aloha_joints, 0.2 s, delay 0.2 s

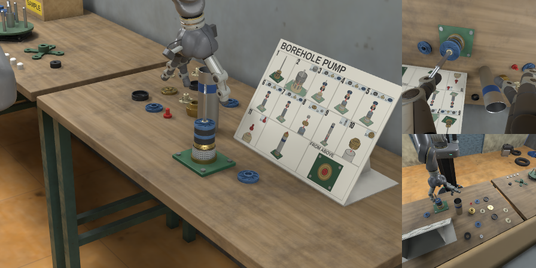R joints 16 33 17 108 -20 34 -109, 635 0 180, 20 6 -98, -29 96 0, 120, tips 0 -75 176, 30 120 161, 0 68 178, -30 125 157. Torso joints 794. Base. Camera -6 -1420 806, 37 82 -44, 92 -40 2
[0.272, 0.579, 0.296, 1.886, -0.344, 0.588, -1.896, 0.79, 0.000, -0.075, 0.176, 0.030, 0.120, 0.161, 0.000, 0.068, 0.178, -0.030, 0.125, 0.157, 0.794, 0.000, 0.000, 0.000]

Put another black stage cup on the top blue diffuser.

[0.065, 0.590, 0.268, 1.869, -0.380, 0.622, -1.748, 0.60, 0.000, -0.063, 0.176, 0.030, 0.125, 0.157, 0.000, 0.050, 0.178, -0.030, 0.125, 0.157, 0.795, 0.000, 0.000, 0.000]
